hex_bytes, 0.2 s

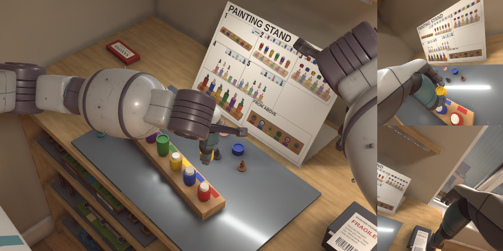R 325 597 622, 9 99 8, 82 -12 56, 119, tips 21 -14 152, 30 130 154, 6 130 155. L 46 862 797, 1 100 -1, -12 -1 -99, 24, tips 21 -36 153, 34 -80 154, 9 -81 154. Camera 997, 0 70 72, 100 0 0

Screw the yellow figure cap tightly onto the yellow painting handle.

7FE8008008008008010008008008008008008008008008007717D08037F88076C6EC2800800800800800800800800800
